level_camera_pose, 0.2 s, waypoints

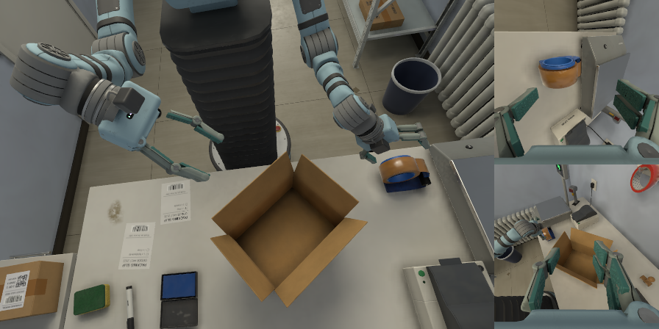R -115 367 190, 76 61 -24, -37 9 -93, 58. L 327 672 322, 68 72 -9, 73 -68 5, 120. Camera 844, -11 90 41, 99 12 0
R471592297576561476463509407058 L582668331568572491573432505120

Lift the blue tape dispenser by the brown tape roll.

R471596298 L582673331568573491573432505120
